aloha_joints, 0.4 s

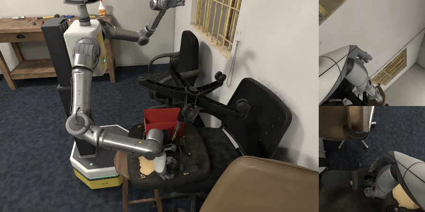R joints -9 57 10 78 -124 68 -60, 464 -644 676, 62 32 -71, -44 -60 -66, 45, tips 13 18 135, 25 79 136, 6 79 136, -11 79 132. L joints 55 38 -6 105 -93 47 -109, 574 39 1349, -14 -99 2, -97 14 -21, 104, tips 9 10 133, 25 -112 135, 7 -113 135, -11 -113 131. Torso joints 669. Camera 304 -1291 1545, 11 81 -58, 99 -14 0
[0.960, 0.662, -0.096, 1.826, -1.623, 0.822, -1.911, 1.00, 0.009, 0.010, 0.133, 0.025, -0.112, 0.135, 0.007, -0.113, 0.135, -0.011, -0.113, 0.131, -0.159, 0.988, 0.176, 1.353, -2.162, 1.191, -1.054, 0.43, 0.013, 0.018, 0.135, 0.025, 0.079, 0.136, 0.006, 0.079, 0.136, -0.011, 0.079, 0.132, 0.669]

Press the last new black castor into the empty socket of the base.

[0.959, 0.662, -0.096, 1.826, -1.623, 0.822, -1.911, 1.00, 0.009, 0.010, 0.133, 0.025, -0.112, 0.135, 0.007, -0.113, 0.135, -0.011, -0.113, 0.131, -0.158, 0.988, 0.177, 1.353, -2.162, 1.191, -1.054, 0.26, 0.017, 0.060, 0.121, 0.023, 0.060, 0.130, 0.006, 0.069, 0.132, -0.011, 0.074, 0.130, 0.669]
